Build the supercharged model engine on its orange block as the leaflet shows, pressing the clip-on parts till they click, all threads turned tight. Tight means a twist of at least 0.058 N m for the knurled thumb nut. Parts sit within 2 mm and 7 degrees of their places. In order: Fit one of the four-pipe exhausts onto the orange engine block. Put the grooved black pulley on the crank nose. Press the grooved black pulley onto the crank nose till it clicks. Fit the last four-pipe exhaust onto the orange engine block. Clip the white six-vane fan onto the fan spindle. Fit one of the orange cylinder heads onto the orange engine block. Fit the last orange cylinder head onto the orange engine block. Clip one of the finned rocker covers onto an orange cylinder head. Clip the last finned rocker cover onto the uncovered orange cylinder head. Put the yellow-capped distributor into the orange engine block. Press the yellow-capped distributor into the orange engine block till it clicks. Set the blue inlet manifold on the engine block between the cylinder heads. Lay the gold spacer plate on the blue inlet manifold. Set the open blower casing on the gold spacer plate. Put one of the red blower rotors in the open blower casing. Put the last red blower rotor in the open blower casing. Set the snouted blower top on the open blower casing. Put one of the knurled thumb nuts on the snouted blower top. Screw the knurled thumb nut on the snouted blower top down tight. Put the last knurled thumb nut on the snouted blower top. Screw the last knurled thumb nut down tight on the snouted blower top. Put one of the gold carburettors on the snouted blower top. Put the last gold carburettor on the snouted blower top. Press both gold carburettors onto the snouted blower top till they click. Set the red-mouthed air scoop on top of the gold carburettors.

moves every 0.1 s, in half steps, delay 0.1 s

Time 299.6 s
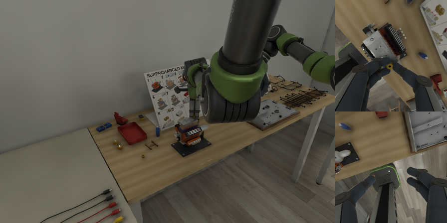C530 R587604464500600500595500530065t500458645i512540646m488540646e624556385 L525621454499600501516499599002t500511646i512491647m488492647e528551351

L503502497499632498500
L503500497498644499500t500492497i500506498m500504499
L503500497499650498500t500491497
L503498497499652498500m500505498
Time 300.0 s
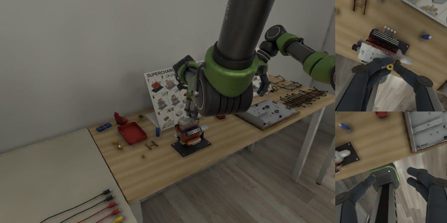C530 R587604464500600500595500530065t500458645i512540646m488540646e624555385 L525621454499600500571501571002t500511645i512492646m488493646e525549357

L502498494499652498500i500507497
L502498494499652498500
L500498494499652498500
L500498494497652497500
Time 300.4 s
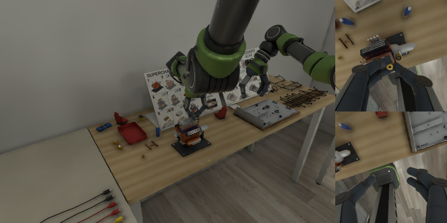C530 R587604464500600500595500530065t500458645i512540646m488540646e624556385 L525621453499600501600501499001t500511646i512492646m488493646e522542371

L498498493496652499500
L498498493498654499500
L498498491501654502500
L496498493501654502500
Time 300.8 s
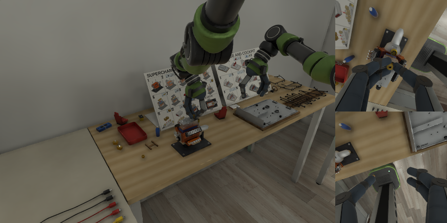C530 R587603464500600500595500530065t500458645i512540646m488540646e624555385 L525622453500600501568501427001t500511646i512492646m488493646e522530387

L496498493501652504500
L495496494497652503500
L495496496494652505500
L495496496494654505500
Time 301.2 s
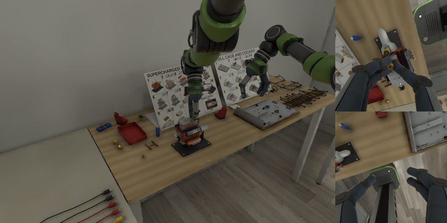C530 R587604464500600500595500530065t500458645i512540646m488540646e624556385 L524621453501600502495502400001t500511646i512492646m488493646e528526391

L496496499496654505500
L496496499501654504500
L496496499507652506500
L496498499512652508500
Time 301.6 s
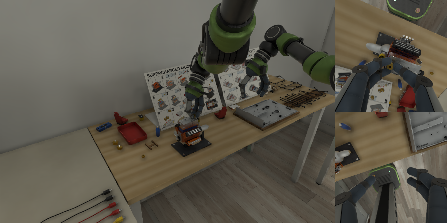C530 R587604464500600500595500530065t500458645i512540646m488540646e624556385 L524621453501600500424501435001t500511646i512492646m488493646e533534384

L497498497516652511500
L499498498517654513500t500490496i500506498
L499498498518654516500
L501496498520652518500
